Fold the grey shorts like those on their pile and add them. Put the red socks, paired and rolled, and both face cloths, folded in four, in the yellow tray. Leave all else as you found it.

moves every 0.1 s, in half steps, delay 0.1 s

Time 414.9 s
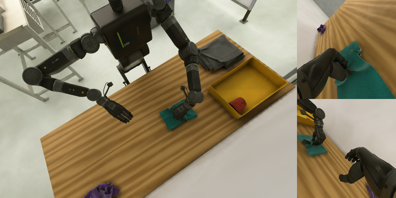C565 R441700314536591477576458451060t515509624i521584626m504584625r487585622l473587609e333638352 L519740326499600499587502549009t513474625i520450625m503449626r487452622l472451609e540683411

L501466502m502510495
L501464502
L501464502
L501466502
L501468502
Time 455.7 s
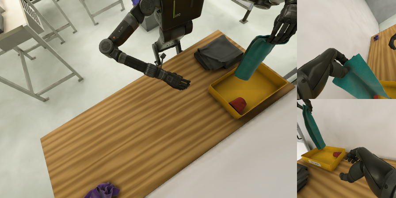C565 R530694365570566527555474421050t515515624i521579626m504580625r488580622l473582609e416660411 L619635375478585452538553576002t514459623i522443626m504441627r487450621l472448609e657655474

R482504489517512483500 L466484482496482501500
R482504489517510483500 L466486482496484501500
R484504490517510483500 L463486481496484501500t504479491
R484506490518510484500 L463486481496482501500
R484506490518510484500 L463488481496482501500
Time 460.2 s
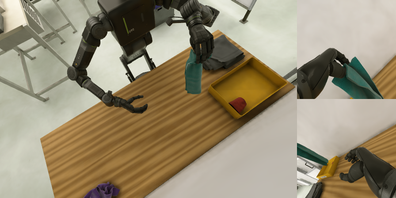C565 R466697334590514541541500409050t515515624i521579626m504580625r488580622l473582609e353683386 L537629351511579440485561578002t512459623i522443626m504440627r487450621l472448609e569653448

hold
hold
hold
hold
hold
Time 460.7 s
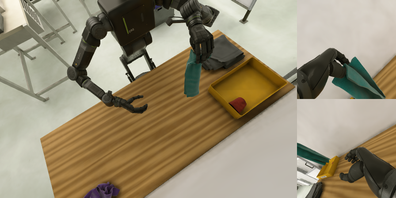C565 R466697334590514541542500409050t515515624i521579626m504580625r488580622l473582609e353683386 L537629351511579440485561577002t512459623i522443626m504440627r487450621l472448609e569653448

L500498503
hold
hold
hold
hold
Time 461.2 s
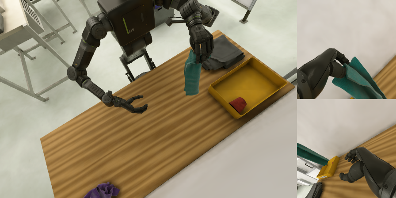C565 R466697334590514541542500409050t515515624i521579626m504580625r488580622l473582609e353683386 L537629351511579440485561578002t512459623i522443626m504440627r487450621l472448609e569653448

hold
hold
hold
hold
hold
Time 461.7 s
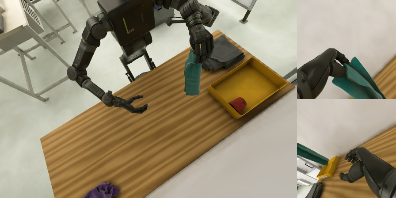C565 R466697334590514541542500409050t515515624i521579626m504580625r488580622l473582609e353683386 L537629351511579440485561578002t512459623i522443626m504440627r487450621l472448609e569653448

hold
hold
hold
hold
hold
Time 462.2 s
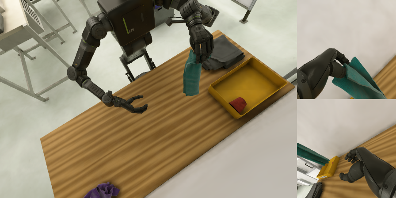C565 R466697334590514541542500409050t515515624i521579626m504580625r488580622l473582609e353683386 L537629351511579440485561578002t512459623i522443626m504440627r487450621l472448609e569653448

hold
hold
hold
hold
hold
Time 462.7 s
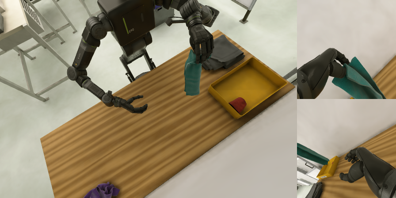C565 R466697334590514541542500409050t515515624i521579626m504580625r488580622l473582609e353683386 L537629351511579440485561578002t512459623i522443626m504440627r487450621l472448609e569653448

hold
hold
hold
hold
hold
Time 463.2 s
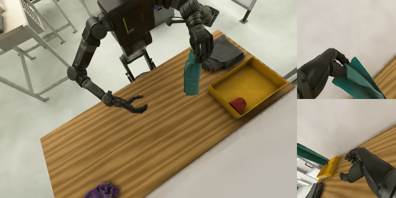C565 R466697334590514541542500409050t515515624i521579626m504580625r488580622l473582609e353683386 L537629351511579440485561578002t512459623i522443626m504440627r487450621l472448609e569653448

hold
hold
hold
hold
hold
R525496505500504500500t500502500i500497500m500497500r500497500l500497500
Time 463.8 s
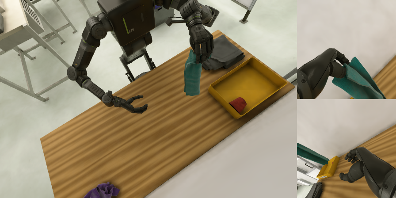C565 R466697334590514541542500409050t515515624i521579626m504580625r488580622l473582609e353683386 L537629351511579440485561578002t512459623i522443626m504440627r487450621l472448609e569653448

R551494507500508500500t500503500i500498500m500499500
R561492506499510498500t500511499i500494499m500497500
R561492506499510498500t500502500i500498500m500499500
R562494508502508499500t500507499i500495500m500497500
R559494508502508499500t500496500i500502500m500499500
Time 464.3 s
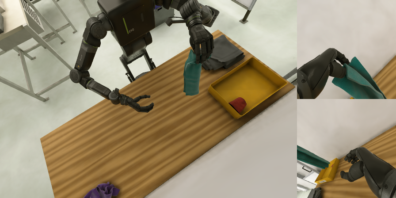C565 R479696335593513535535500406040t515521624i521575625m504577625r488578622l473579609e361684380 L537629351511579440485561578002t512459623i522443626m504440627r487450621l472448609e569653448

R556494507500510500500i500502500
R557492509500510500500
R558492506500510500500
R559494508500510500500e545492464
R559494508499510498500e549498471
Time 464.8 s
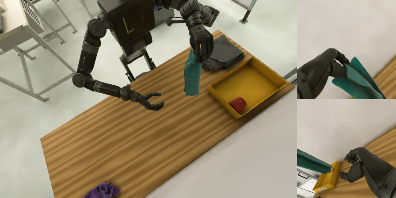C565 R496695336596512526527500404043t515518624i521576625m504576625r488577622l473579609e371681369 L537629351512579440485561578002t512459623i522443626m504440627r487450621l472448609e569653448

R557494509500508500500e552500474
R559492508500510500500e556502476
R553494507500510500500
R534494506
hold
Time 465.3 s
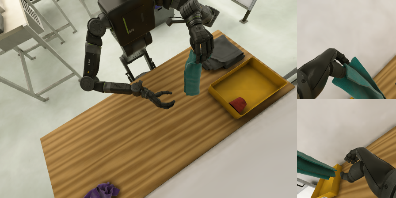C565 R511694337598511518518500402044t515518624i521576625m504576625r488577622l473579609e384682364 L538629351511579440485561578002t512459623i522443626m504440627r487450621l472448609e569653448

hold
R498496501
hold
hold
hold
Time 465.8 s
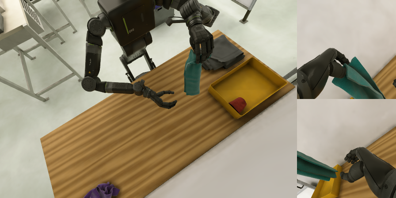C565 R511694337598511518518500402044t515518624i521576625m504576625r488577622l473579609e384682364 L537629351511579440485561577002t512459623i522443626m504440627r487450621l472448609e569653448

hold
hold
hold
hold
hold
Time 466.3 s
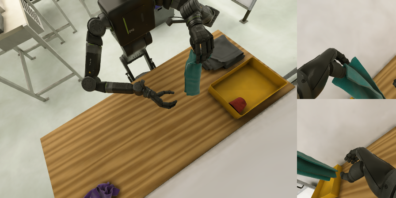C565 R511694337598511518518500402044t515518624i521576625m504576625r488577622l473579609e384682364 L537629351511579440485561578002t512459623i522443626m504440627r487450621l472448609e569653448

hold
hold
hold
hold
hold
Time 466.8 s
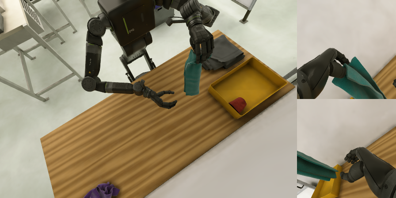C565 R511694337598511518518500402044t515518624i521576625m504576625r488577622l473579609e384682364 L537629351511579440485561578002t512459623i522443626m504440627r487450621l472448609e569653448

hold
hold
hold
hold
hold
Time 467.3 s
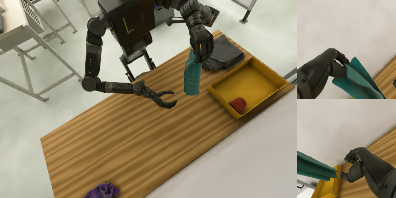C565 R511694337598511518518500402044t515518624i521576625m504576625r488577622l473579609e384682364 L537629351511579440485561578002t512459623i522443626m504440627r487450621l472448609e569653448

hold
hold
hold
hold
hold
hold
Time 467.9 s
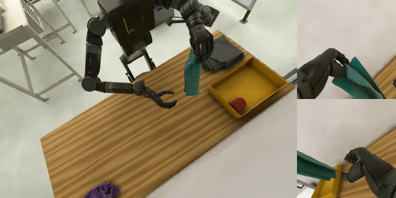C565 R511694337598511518518500402044t515518624i521576625m504576625r488577622l473579609e384682364 L537629351511579440485561578002t512459623i522443626m504440627r487450621l472448609e569653448

hold
hold
hold
R511498504
R522498505500502500500
R528498505500504500500
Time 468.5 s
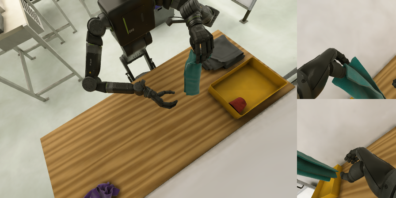C565 R514693337598511518518500402044t515518624i521576625m504576625r488577622l473579609e386682363 L537629351511579440485561578002t512459623i522443626m504440627r487450621l472448609e569653448

R529498507
R528498505500502500500
R529498504500504500500
R527498504
R528496505
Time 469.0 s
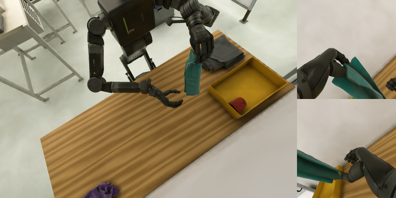C565 R522694338598511515515500401044t515518624i521576625m504576625r488577622l473579609e394684362 L537629351511579440485561578002t512459623i522443626m504440627r487450621l472448609e569653448

R527496504
R527496504
R528498502
R528496502
R527496501
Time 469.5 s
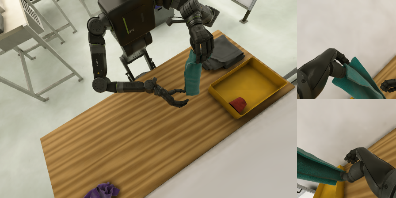C565 R530693338598511515515500401044t515518624i521576625m504576625r488577622l473579609e402684362 L538629351511579440485561578002t512459623i522443626m504440627r487450621l472448609e569653448

R526498499
R527498501
R524498498
R516498500
hold
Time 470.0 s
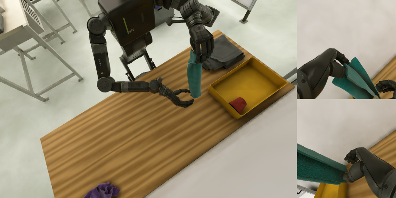C565 R537693337598511515515500401044t515518624i521576625m504576625r488577622l473579609e409684362 L538629351511579440485561577002t512459623i522443626m504440627r487450621l472448609e569653448

hold
hold
hold
hold
R497496500
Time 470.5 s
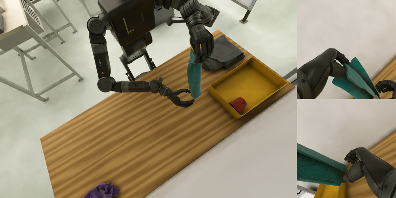C565 R536693337598511515515500401044t515518624i521576625m504576625r488577622l473579609e409684362 L538629351511579440485561577002t512459623i522443626m504440627r487450621l472448609e569653448

hold
hold
hold
hold
hold
